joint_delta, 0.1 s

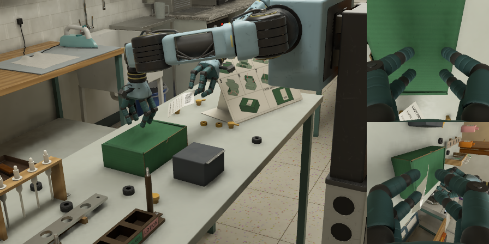R joints 108 49 -140 106 1 31 69, 440 -75 184, 2 85 -53, 1 53 85, 18, tips 19 -17 131, 19 17 131, -19 17 131, -19 -17 131. L joints 82 28 -96 77 -96 77 50, 546 126 125, 3 0 -100, 100 0 3, 35, tips 19 25 131, 19 -26 131, -19 -26 131, -19 26 131. Torso joints 821. Base. Camera -335 1255 662, 50 -79 -36, -85 -52 -4

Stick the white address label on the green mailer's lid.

R491466538548540368536499t500499500i500500500m500500500r500500500 L525580513549517526463492t500495500i500505500m500505500r500495500 B500500500
